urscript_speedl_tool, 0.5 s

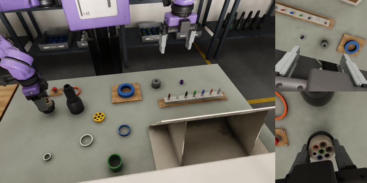R -401 528 445, 1 100 0, 30 -1 -95, 53. L 135 332 545, 0 100 0, -97 0 -23, 94. Base. Camera 601, -1 72 69, 100 2 0

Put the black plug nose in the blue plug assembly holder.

speedl(in_tool([0.156, -0.095, -0.145, 0.00, 0.00, 1.52]), a=5) # right
rq_move(138) # right
speedl(in_tool([0.000, 0.000, 0.000, 0.00, 0.00, 0.00]), a=5) # left
rq_move(0) # left
set_base([0.000, 0.000, 0.000])
